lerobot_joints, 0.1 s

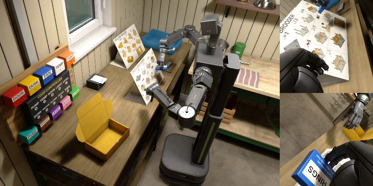R joints 88 69 -92 129 108 -56 -36, 365 -152 197, 0 1 -100, 0 100 1, 50, tips 13 6 105, 20 69 105, 5 69 105, -8 36 47, -18 35 43. L joints 32 79 -42 130 97 -50 -31, 378 201 161, 4 -10 -99, -34 93 -10, 54, tips 13 -9 105, 17 -76 106, 3 -76 106, -10 -77 102, -26 -94 82. Torso joints 795. Base. Camera 218 1418 1210, 15 -75 -64, -97 -24 6
{"right_j1.pos": 87.7, "right_j2.pos": 69.2, "right_j3.pos": -92.1, "right_j4.pos": 129.4, "right_j5.pos": 107.8, "right_j6.pos": -55.6, "right_j7.pos": -36.5, "right_grip.pos": 62, "right_thumb_x.pos": 12.9, "right_thumb_y.pos": 6.2, "right_thumb_z.pos": 104.6, "right_index_x.pos": 20.1, "right_index_y.pos": 68.6, "right_index_z.pos": 105.3, "right_middle_x.pos": 5.4, "right_middle_y.pos": 68.6, "right_middle_z.pos": 105.3, "right_ring_x.pos": -8.1, "right_ring_y.pos": 35.7, "right_ring_z.pos": 46.9, "right_little_x.pos": -18.5, "right_little_y.pos": 35.4, "right_little_z.pos": 42.6, "left_j1.pos": 31.7, "left_j2.pos": 78.8, "left_j3.pos": -41.9, "left_j4.pos": 130.1, "left_j5.pos": 96.7, "left_j6.pos": -50.0, "left_j7.pos": -30.7, "left_grip.pos": 67, "left_thumb_x.pos": 12.9, "left_thumb_y.pos": -9.0, "left_thumb_z.pos": 104.7, "left_index_x.pos": 17.4, "left_index_y.pos": -76.0, "left_index_z.pos": 105.6, "left_middle_x.pos": 3.2, "left_middle_y.pos": -76.0, "left_middle_z.pos": 105.6, "left_ring_x.pos": -10.5, "left_ring_y.pos": -76.7, "left_ring_z.pos": 102.4, "left_little_x.pos": -26.4, "left_little_y.pos": -93.9, "left_little_z.pos": 81.6, "t1.pos": 795.5, "forward.pos": 0.0, "left.pos": 0.0, "turn_left.pos": 0.0}

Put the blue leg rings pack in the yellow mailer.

{"right_j1.pos": 87.8, "right_j2.pos": 69.1, "right_j3.pos": -92.1, "right_j4.pos": 129.4, "right_j5.pos": 107.7, "right_j6.pos": -55.6, "right_j7.pos": -36.4, "right_grip.pos": 44, "right_thumb_x.pos": 13.7, "right_thumb_y.pos": 20.7, "right_thumb_z.pos": 103.5, "right_index_x.pos": 19.3, "right_index_y.pos": 61.8, "right_index_z.pos": 104.6, "right_middle_x.pos": 5.2, "right_middle_y.pos": 61.1, "right_middle_z.pos": 104.1, "right_ring_x.pos": -8.2, "right_ring_y.pos": 35.3, "right_ring_z.pos": 47.2, "right_little_x.pos": -18.2, "right_little_y.pos": 35.4, "right_little_z.pos": 42.6, "left_j1.pos": 31.6, "left_j2.pos": 78.8, "left_j3.pos": -41.9, "left_j4.pos": 130.1, "left_j5.pos": 96.8, "left_j6.pos": -49.9, "left_j7.pos": -30.8, "left_grip.pos": 68, "left_thumb_x.pos": 12.5, "left_thumb_y.pos": -8.8, "left_thumb_z.pos": 105.0, "left_index_x.pos": 17.4, "left_index_y.pos": -76.0, "left_index_z.pos": 105.6, "left_middle_x.pos": 3.2, "left_middle_y.pos": -76.2, "left_middle_z.pos": 105.7, "left_ring_x.pos": -10.3, "left_ring_y.pos": -76.5, "left_ring_z.pos": 102.5, "left_little_x.pos": -26.2, "left_little_y.pos": -93.9, "left_little_z.pos": 81.6, "t1.pos": 795.5, "forward.pos": 5.9, "left.pos": 44.8, "turn_left.pos": 0.3}
